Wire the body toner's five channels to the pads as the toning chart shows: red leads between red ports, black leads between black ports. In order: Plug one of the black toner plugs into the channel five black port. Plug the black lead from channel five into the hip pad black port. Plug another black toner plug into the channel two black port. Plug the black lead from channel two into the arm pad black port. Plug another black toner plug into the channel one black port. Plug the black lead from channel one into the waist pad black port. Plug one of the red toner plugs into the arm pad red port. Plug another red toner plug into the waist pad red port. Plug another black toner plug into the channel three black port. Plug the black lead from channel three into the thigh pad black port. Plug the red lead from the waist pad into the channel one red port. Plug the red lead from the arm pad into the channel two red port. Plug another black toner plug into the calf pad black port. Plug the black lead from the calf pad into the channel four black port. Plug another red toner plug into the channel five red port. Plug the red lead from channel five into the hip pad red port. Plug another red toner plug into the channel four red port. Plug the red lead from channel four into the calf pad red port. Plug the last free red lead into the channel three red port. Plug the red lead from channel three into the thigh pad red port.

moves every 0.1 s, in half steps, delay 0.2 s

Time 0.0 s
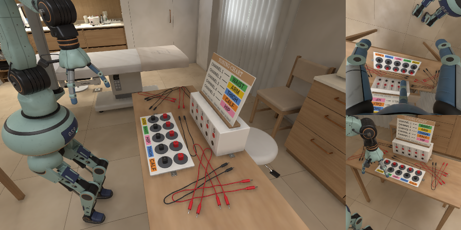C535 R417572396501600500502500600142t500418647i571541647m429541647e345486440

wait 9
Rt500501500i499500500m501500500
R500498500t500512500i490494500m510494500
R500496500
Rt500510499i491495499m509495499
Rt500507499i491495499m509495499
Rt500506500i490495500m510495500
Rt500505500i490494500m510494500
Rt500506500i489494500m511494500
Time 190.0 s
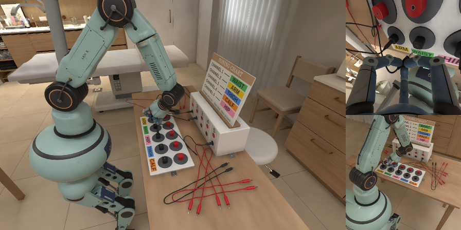C535 R472634436455576546451523416008t500489633i510505629m490508633e459511408

R492516502
R486514503
R488510502
R494506500
R500506498500498498500
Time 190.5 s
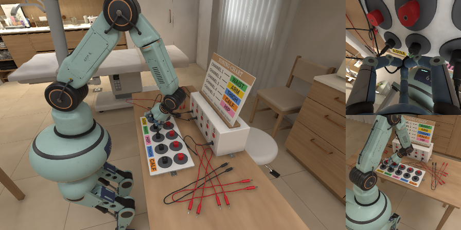C535 R472639436455576546451523416008t500488633i510505629m490508633e461513408

R506504496498494492500
R510500496496490488500
R510498494497488484500
R512500492495488484500t500504498i499500500m505495496
R512502492495490484500t500505497i498499499m506495495
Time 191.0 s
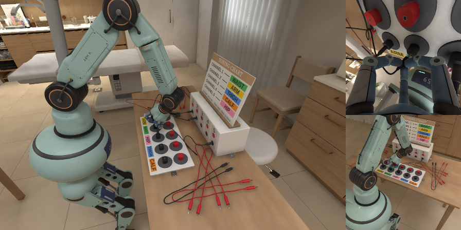C535 R473639435459581542459525412009t500488633i510506630m490508632e459511409

R512504494497490484500
R508506494
R504506494
R502506498
R500506502
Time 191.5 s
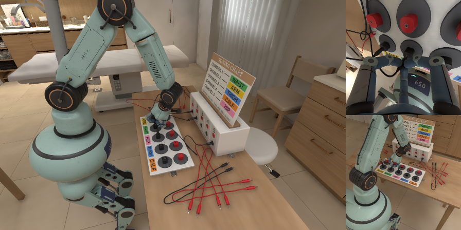C535 R476640433464586537467526409008t500488633i509505629m489508632e457509410

hold
hold
hold
hold
hold
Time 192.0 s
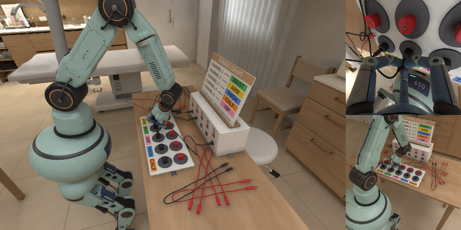C535 R476640433464586537467526409007t500488632i509505629m490509632e458510410

hold
hold
R500506500t500506496i498499498m508492493
R500508500t500507496i496497497m509492493
R500508500t500502499i499499500m503497498
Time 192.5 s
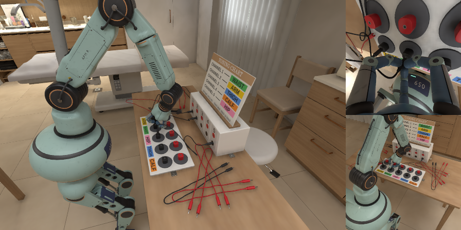C535 R476641433464586537467526409007t500488632i508505628m490509632e458510410

Rt500499500i503502501m499501500
Rt500496500i505504502m497502500
R500502502t500496500i504503501m497502500
Ri502501501
Rt500498500i502501501m498500500
